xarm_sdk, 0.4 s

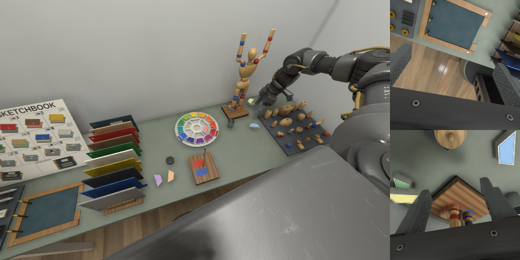R 498 -587 75, 18 22 -96, -77 64 0, 65. L 456 439 310, 0 0 -100, 0 -100 0, 110. Base. Head -25 53. Camera 117 -31 637, 54 -25 -80, -42 -91 0
right.set_servo_cartesian([498.4, -587.1, 74.9, 179.7, 16.2, -130.0])
right.set_gripper_position(503)
left.set_servo_cartesian([455.8, 439.3, 310.0, -180.0, 0.0, 0.0])
left.set_gripper_position(850)
base.move(0.0, 0.0, 0.0)
head.move(-24.9, 53.1)

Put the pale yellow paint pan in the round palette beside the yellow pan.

right.set_servo_cartesian([574.3, -632.1, 66.0, 180.1, 18.0, -151.2])
left.set_servo_cartesian([455.9, 439.7, 309.7, -180.0, 0.0, 0.0])
head.move(-24.8, 53.1)
